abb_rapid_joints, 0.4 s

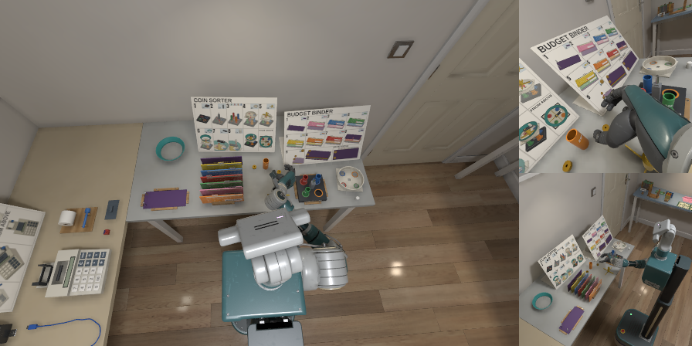R joints 10 22 -38 118 -32 -84 130, 541 -113 110, 77 25 -58, 30 -95 0, 48, tips 15 15 124, 24 78 125, 7 78 125, -10 40 66, -21 39 59. Torso joints 710. Base. Camera 0 34 1151, 45 -4 -89, -6 -100 1
MoveAbsJ [10.3,21.9,-38.4,117.7,-32.5,-84.4,130.3], vmax, fine, tool0;
g_MoveTo 47.8;
Set_thumb [15.2,15.4,124.2];
Set_index [23.9,78.2,125.3];
Set_middle [6.8,78.2,125.1];
Set_ring [-9.9,40.2,65.7];
Set_little [-21.5,39.1,59.2];
Set_torso [710.5];
Set_base [0.0,0.0,0.0];

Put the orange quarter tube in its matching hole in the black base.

MoveAbsJ [17.2,17.8,-41.7,106.6,-30.4,-76.7,130.5], vmax, fine, tool0;
g_MoveTo 47.7;
Set_thumb [15.3,15.5,124.3];
Set_index [23.9,78.3,125.2];
Set_ring [-10.0,40.4,65.5];
Set_little [-20.8,39.3,59.4];
Set_base [0.0,-0.1,0.0];
